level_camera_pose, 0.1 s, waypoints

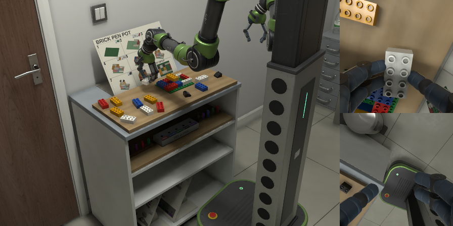R 419 726 1935, 0 100 0, 98 0 -20, 46, tips 0 -32 145, 12 31 147, -12 31 147. L -135 840 1743, 3 100 -3, -80 5 60, 25, tips 0 22 144, 12 -20 146, -12 -20 146. Base. Camera 930, -2 51 86, 100 3 0
R605681734500600500598500480046t500500500i500500500m500500500 L466710686503600497420505560025t500500500i500500500m500500500 B500500500

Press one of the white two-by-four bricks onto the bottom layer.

R605681734500600499598500480046i500501500m500501500 L483709700504600494437507577010t500470485i500526489m500525490
